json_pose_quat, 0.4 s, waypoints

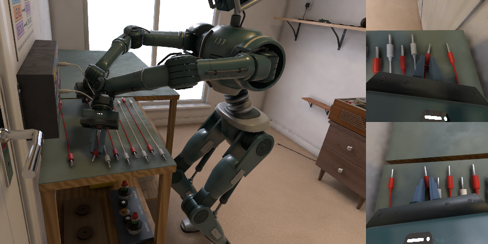R 569 -240 22, 13 -69 -71, -98 -18 0, 12. L 576 194 21, 23 67 -71, 95 -32 0, 12. Base. Camera 647 913 448, -40 -82 -41, -91 39 11
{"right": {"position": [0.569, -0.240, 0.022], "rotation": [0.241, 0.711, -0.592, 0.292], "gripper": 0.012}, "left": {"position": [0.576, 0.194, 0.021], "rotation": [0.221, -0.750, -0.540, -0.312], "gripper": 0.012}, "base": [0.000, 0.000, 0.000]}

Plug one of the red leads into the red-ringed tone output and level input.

{"right": {"position": [0.541, -0.231, 0.053], "rotation": [0.170, 0.823, -0.423, 0.339], "gripper": 0.000}, "left": {"position": [0.550, 0.187, 0.052], "rotation": [0.163, -0.834, -0.396, -0.347], "gripper": 0.000}}
